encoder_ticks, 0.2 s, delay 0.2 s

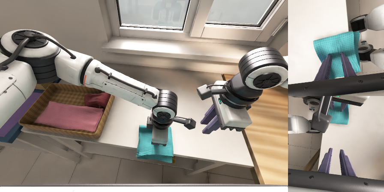R joints 95 60 -98 134 89 -86 -10, 325 -220 891, 0 0 -100, 99 -11 0, 24. L joints 90 -1 -113 100 85 -67 4, 323 -55 775, 1 0 -100, -99 14 -1, 30. Torso joints 336. Base. Head 0 52. Camera 145 0 1298, 62 0 -79, 0 -100 0
3124,2736,939,3571,3063,1070,1929,24,3067,2041,762,3189,3014,1280,2093,30,336,0,0,2048,2048,2640

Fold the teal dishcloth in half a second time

3124,2736,939,3571,3063,1070,1929,24,3077,2050,771,3227,3016,1273,2119,40,336,0,0,2048,2047,2640
